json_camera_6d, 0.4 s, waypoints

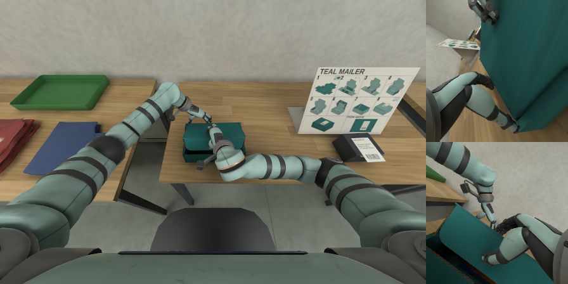R -14 -14 552, -28 13 95, -4 -99 12, 47, tips 13 9 105, 18 67 105, 4 69 105. L -66 -91 688, 0 45 89, -100 -2 0, 81, tips 13 9 104, 17 -88 104, 4 -88 105. Base. Head 0 52. Camera 596, 0 -53 -85
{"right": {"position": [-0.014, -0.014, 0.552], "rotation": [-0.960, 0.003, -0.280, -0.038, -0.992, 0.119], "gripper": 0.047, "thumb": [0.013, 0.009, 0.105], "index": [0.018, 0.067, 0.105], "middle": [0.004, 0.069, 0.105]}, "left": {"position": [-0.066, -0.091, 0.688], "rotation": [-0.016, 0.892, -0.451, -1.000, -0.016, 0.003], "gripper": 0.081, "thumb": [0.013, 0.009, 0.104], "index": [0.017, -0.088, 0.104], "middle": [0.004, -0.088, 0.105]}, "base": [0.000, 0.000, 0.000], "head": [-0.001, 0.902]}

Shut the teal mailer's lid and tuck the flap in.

{"right": {"position": [-0.013, -0.005, 0.561], "rotation": [-0.961, -0.006, -0.277, -0.035, -0.989, 0.141], "gripper": 0.037, "thumb": [0.013, 0.010, 0.105], "index": [0.018, 0.069, 0.105], "middle": [0.004, 0.070, 0.105]}, "left": {"position": [-0.066, -0.091, 0.688], "rotation": [-0.019, 0.892, -0.451, -1.000, -0.019, 0.004], "gripper": 0.081, "thumb": [0.013, 0.008, 0.104], "index": [0.018, -0.088, 0.104], "middle": [0.004, -0.088, 0.105]}, "base": [0.000, 0.000, 0.000], "head": [-0.001, 0.902]}
